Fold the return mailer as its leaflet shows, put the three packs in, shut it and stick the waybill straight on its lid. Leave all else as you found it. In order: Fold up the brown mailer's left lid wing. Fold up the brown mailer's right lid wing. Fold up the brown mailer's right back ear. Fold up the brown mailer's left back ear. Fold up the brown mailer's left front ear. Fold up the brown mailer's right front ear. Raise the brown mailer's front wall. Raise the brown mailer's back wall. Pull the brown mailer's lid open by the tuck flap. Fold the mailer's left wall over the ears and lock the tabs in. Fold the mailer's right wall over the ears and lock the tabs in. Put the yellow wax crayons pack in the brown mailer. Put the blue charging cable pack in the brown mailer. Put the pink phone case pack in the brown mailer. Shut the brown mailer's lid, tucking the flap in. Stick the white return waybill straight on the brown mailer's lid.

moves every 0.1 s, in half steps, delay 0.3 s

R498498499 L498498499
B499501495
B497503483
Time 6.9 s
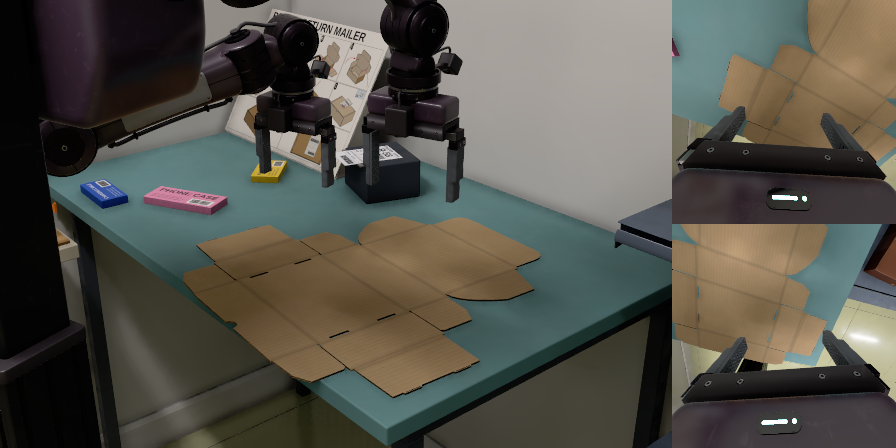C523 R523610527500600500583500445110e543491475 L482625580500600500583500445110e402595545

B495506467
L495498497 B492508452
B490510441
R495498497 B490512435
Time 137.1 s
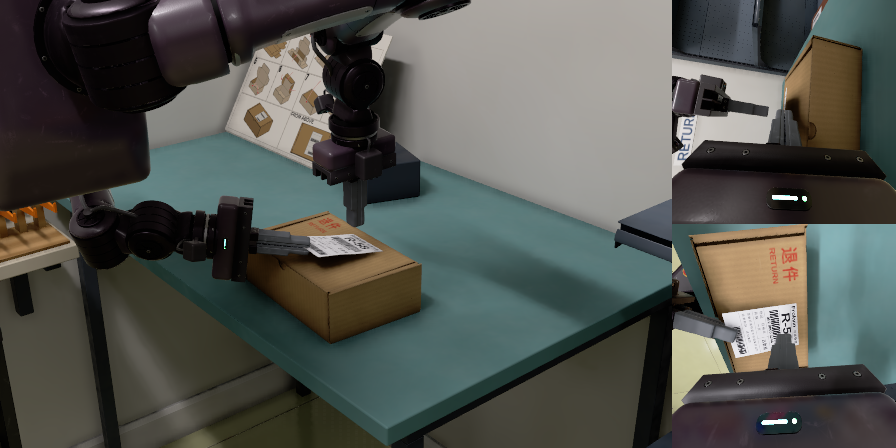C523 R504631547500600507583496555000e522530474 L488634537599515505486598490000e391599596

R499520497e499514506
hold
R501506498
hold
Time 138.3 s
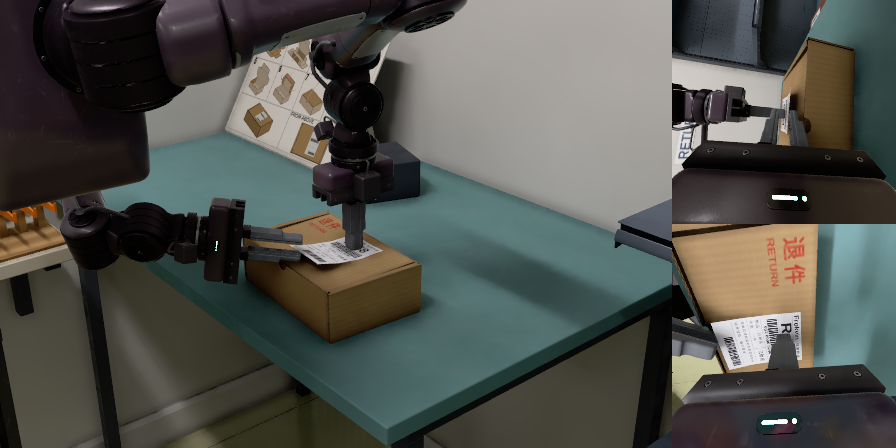C523 R504640547500600500583500556000e519535484 L484634537599515506486598490014e387600595

R467490476 L465480550473492511500
R472508480 L466482553472494513500
R484518488 L471486557472494513500
R495516496 L475486559473494511526
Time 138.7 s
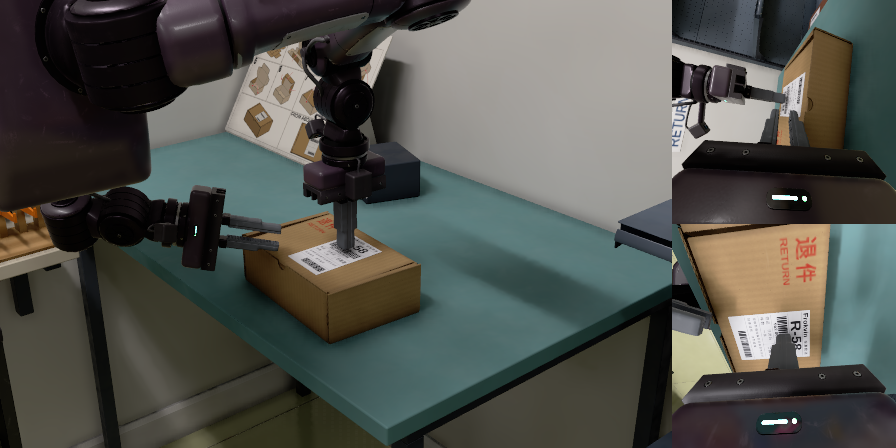C523 R500638544500600500583500556000e520534482 L476632543598521506481596479014e380595599

R501508498 L477488558473494511500
R498502495 L476490560472494513500
R481492484 L478490560474494514500
R459480470 L478488560474492514500
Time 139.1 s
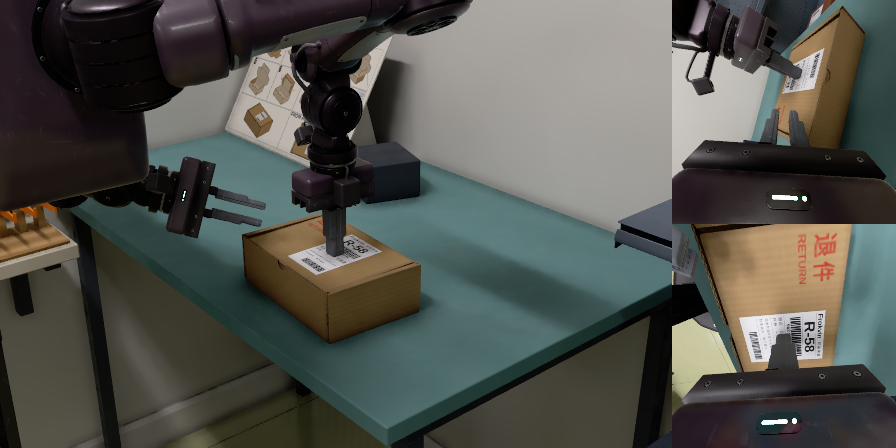C523 R497640543500600500583500556000e520535482 L469628557594532505473585455018e366575610

R459488470e500488496 L475486557473494511500
R471508477e498500504 L477486553473494511500
R485518489 L487494533483496508500
R495516496 L498498510
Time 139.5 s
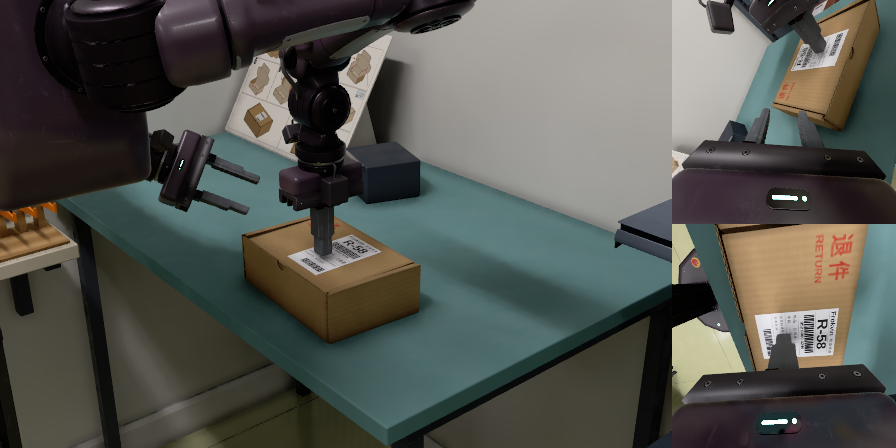C523 R490638538500600500583500556000e521534480 L465626571591542501468571437040e353555610

hold
R502498496500500500540 L501500498500500500500
R504462495505500498540
R510422489512500497540 L499498497
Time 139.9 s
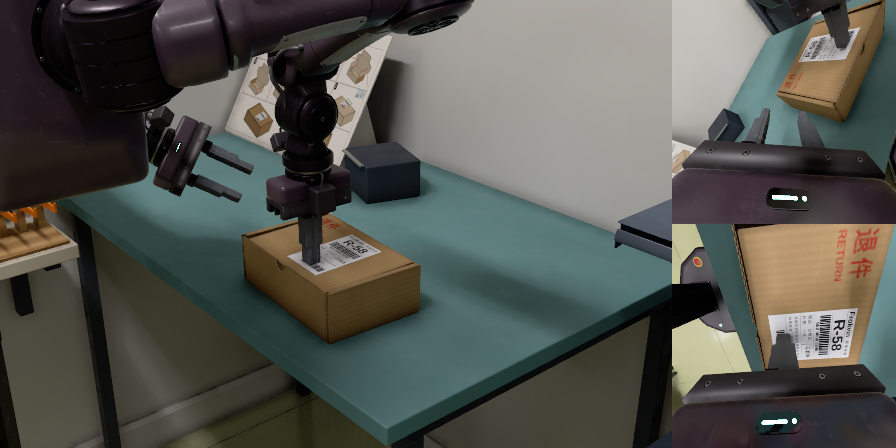C523 R488640537500600500583500556000e521535481 L463625576589546500467565431040e349549609

R526418468517500497540
R546438444517502497534
R561460431516502499500e511478373
R565474427514500498500
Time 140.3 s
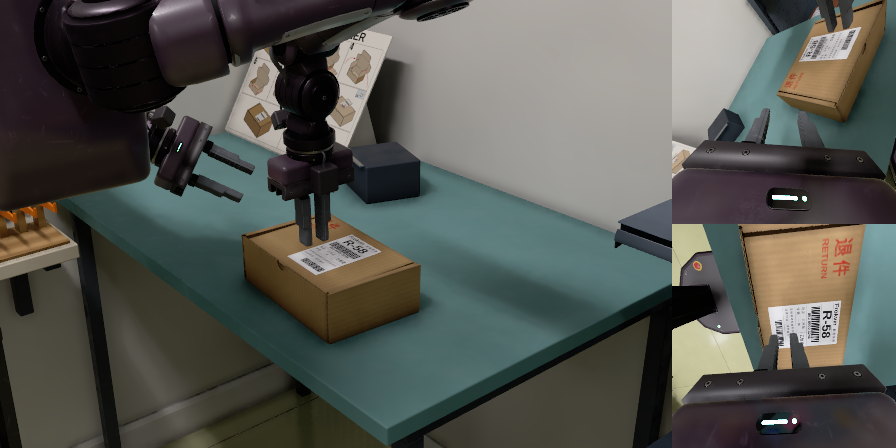C523 R490629536502600506583495556024e522530475 L463625576589546499467564431040e349549609

R566480425514500498500
R563482428514502498500
R540488452510502498500
hold
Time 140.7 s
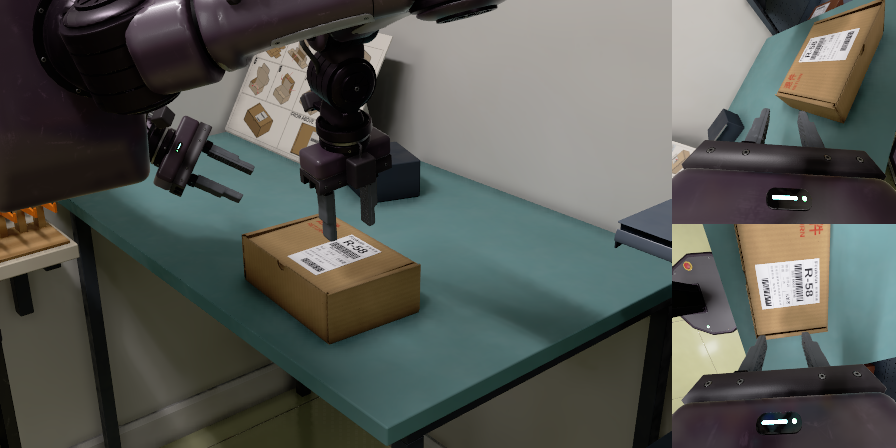C523 R504621521504598518583487554050e524526447 L463625576589546500467564431040e349549609

hold
hold
hold
hold
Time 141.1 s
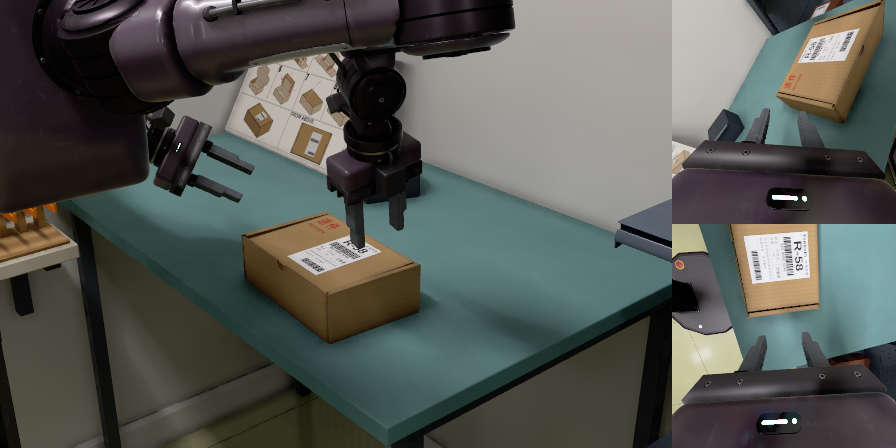C523 R511619513505597524583483552050e521529427 L463625576589546500467564431040e349549609

hold
R499498497
hold
hold
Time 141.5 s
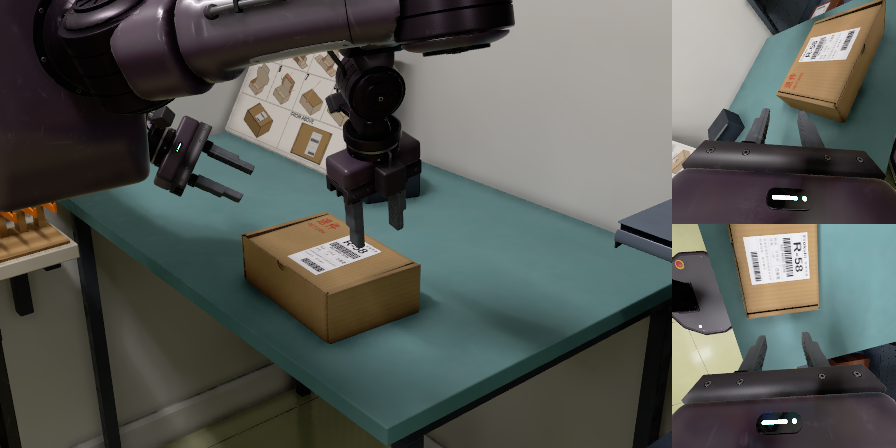C523 R511619513505597524584483552050e521529427 L463625576589546500467564431040e349549609

hold
hold
hold
hold
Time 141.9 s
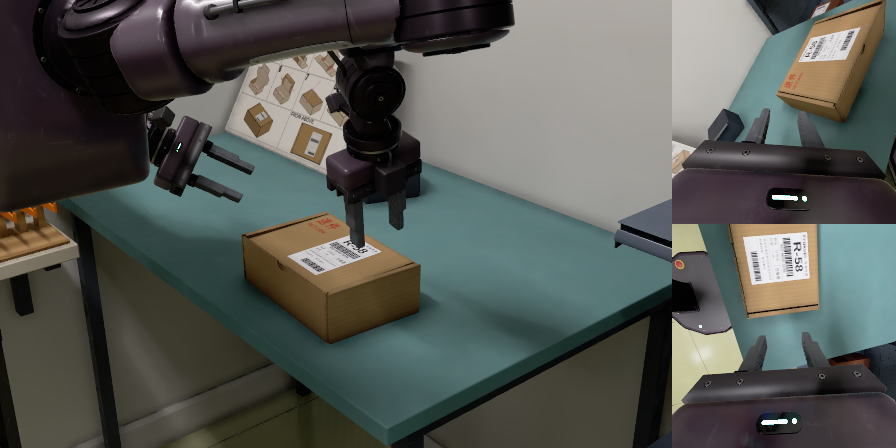C523 R511619513505597524584483552050e521529427 L463625576589546500467564431040e349549609

hold
hold
hold
hold
